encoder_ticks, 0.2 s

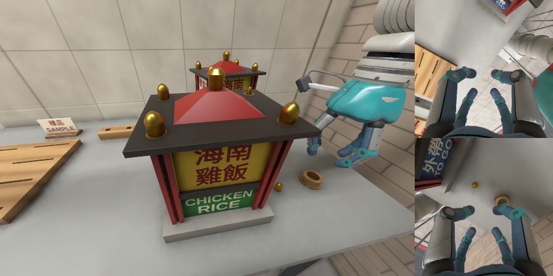R joints 87 75 -104 131 -95 59 -11, 334 -273 134, -2 7 -100, -13 -99 -7, 46, tips 0 -30 123, 29 0 124, 0 30 123, -30 0 123. L joints 118 75 -98 142 -67 71 -16, 280 212 299, -1 -2 -100, -15 -99 2, 38, tips 0 26 123, 26 0 123, 0 -26 123, -26 0 123. Torso joints 418. Base. Head -8 35. Camera 164 -12 308, 81 -11 -58, -14 -99 0
3041,2907,870,3536,962,2715,1924,46,0,-30,123,29,0,124,0,30,123,-30,0,123,3394,2903,937,3661,1289,2852,1865,38,0,26,123,26,0,123,0,-26,123,-26,0,123,418,0,0,2048,1957,2447

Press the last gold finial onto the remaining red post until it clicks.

2989,2817,873,3471,918,2681,1996,47,0,-30,123,29,0,124,0,30,123,-30,0,123,3389,3029,923,3682,1289,2898,1870,38,0,26,122,26,0,123,0,-26,122,-27,0,122,419,0,0,2048,1958,2447
